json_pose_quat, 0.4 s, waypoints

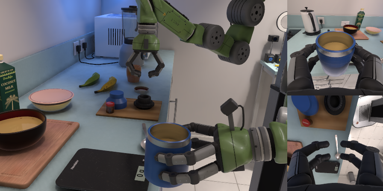R 528 3 171, 1 8 -100, -99 17 0, 24, tips 18 -20 131, 18 20 130, -18 20 130, -18 -20 130. L 557 474 159, 91 -33 -26, -34 -94 0, 76, tips 19 46 146, 18 -46 146, -18 -47 147, -18 48 147. Base. Camera 683 910 437, -16 -93 -34, -99 15 4
{"right": {"position": [0.528, 0.003, 0.171], "rotation": [0.032, -0.645, 0.763, 0.027], "gripper": 0.024, "thumb": [0.018, -0.020, 0.131], "index": [0.018, 0.020, 0.130], "middle": [-0.018, 0.020, 0.130], "ring": [-0.018, -0.020, 0.130]}, "left": {"position": [0.557, 0.474, 0.159], "rotation": [0.106, 0.781, -0.139, 0.599], "gripper": 0.076, "thumb": [0.019, 0.046, 0.146], "index": [0.018, -0.046, 0.146], "middle": [-0.018, -0.047, 0.147], "ring": [-0.018, 0.048, 0.147]}, "base": [0.000, 0.000, 0.000]}

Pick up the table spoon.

{"right": {"position": [0.528, 0.000, 0.171], "rotation": [0.034, -0.644, 0.763, 0.029]}, "left": {"position": [0.557, 0.471, 0.161], "rotation": [0.105, 0.781, -0.139, 0.599], "gripper": 0.061, "thumb": [0.019, 0.020, 0.143], "index": [0.018, -0.003, 0.136], "middle": [-0.018, -0.005, 0.137], "ring": [-0.018, 0.003, 0.137]}, "base": [-0.001, 0.018, 0.072]}
